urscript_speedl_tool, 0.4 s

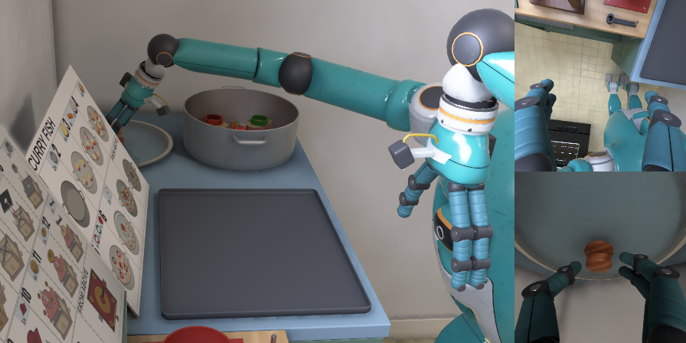R -280 597 1359, -48 86 16, -28 2 -96, 54, tips 0 -36 146, 12 35 146, -12 35 147. L 244 388 625, 0 100 0, -26 0 96, 126, tips 0 75 145, 12 -74 147, -12 -74 147. Base. Camera 651, 4 45 89, 100 -8 0

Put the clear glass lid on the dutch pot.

speedl(in_tool([0.002, 0.001, 0.020, 0.00, 0.00, -0.02]), a=5) # right
rq_move(145) # right
set_thumb([0.000, 0.000, 0.000]) # right
set_index([0.000, 0.000, 0.000]) # right
set_middle([0.000, 0.000, 0.000]) # right
speedl(in_tool([0.000, 0.000, 0.000, 0.00, 0.00, 0.00]), a=5) # left
rq_move(0) # left
set_thumb([0.000, 0.000, 0.000]) # left
set_index([0.000, 0.000, 0.000]) # left
set_middle([0.000, 0.000, 0.000]) # left
set_base([0.000, 0.000, 0.000])
